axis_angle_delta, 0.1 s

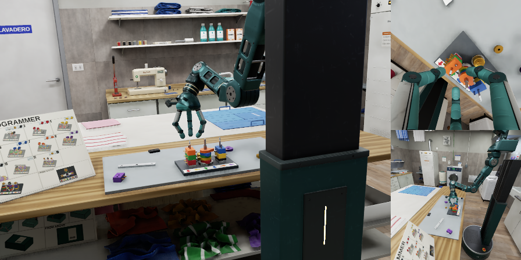R 434 159 148, -11 2 -99, 25 -97 -4, 48, tips 0 -32 152, 28 16 152, -28 16 152. Base. Camera -816 482 473, 94 -26 -23, -28 -96 -5

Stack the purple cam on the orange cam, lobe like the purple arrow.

position: 2.2 -3.0 0.9; rotation: -0.03 -0.05 -1.00 14.3; gripper: 5.4; thumb: 0.0 -0.4 0.1; index: 0.3 0.2 0.0; middle: -0.3 0.2 0.1
